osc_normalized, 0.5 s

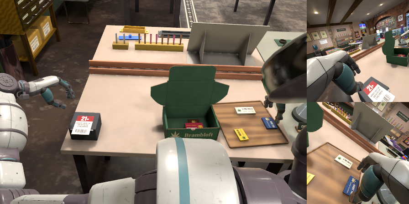R 787 -322 867, 0 -1 -100, 100 8 0, 88, tips 21 4 153, 30 111 154, 6 112 155. L 692 613 975, 15 -45 -88, -85 39 -34, 32, tips 21 -32 153, 30 -84 155, 6 -84 154. Base. Camera -138 244 1686, 76 0 -65, 2 -100 3

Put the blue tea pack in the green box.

[0.003, -0.026, -0.315, 0.001, 0.000, -0.041, -0.40, 0.001, 0.001, 0.003, 0.000, -0.006, 0.003, 0.000, -0.010, 0.000, 0.000, 0.000, 0.000, 0.000, 0.000, 0.000, 0.47, 0.000, 0.000, 0.000, 0.000, 0.000, 0.000, 0.000, 0.000, 0.000, 0.000, 0.000, 0.000]
